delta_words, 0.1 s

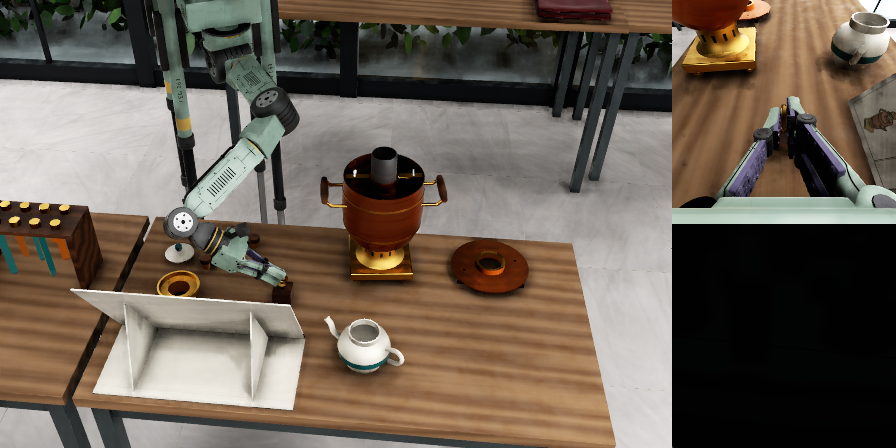R -142 1166 1221, 84 54 -9, -10 0 -99, 6. Base. Camera 1243, 0 64 77, 100 0 0

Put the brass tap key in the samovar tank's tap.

R up 20 close 6
